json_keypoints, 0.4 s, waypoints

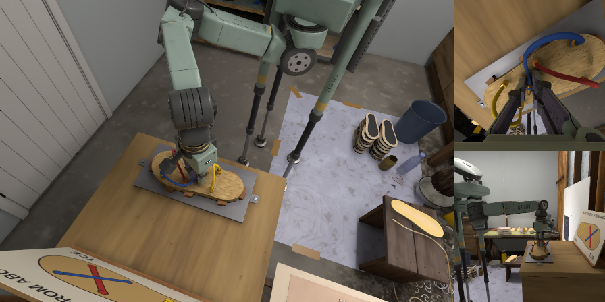R 712 -29 893, -1 0 -100, -27 -96 0, 10. Camera 935 167 1438, -50 -27 -82, -54 84 5
{"arm": {"points": [713.6, -29.3, 1013.2, 716.6, -14.1, 893.2, 708.3, -43.5, 893.2]}}

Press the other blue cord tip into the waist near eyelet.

{"arm": {"points": [708.7, -27.5, 1024.6, 714.8, -21.1, 904.5, 708.8, -40.2, 904.8]}}
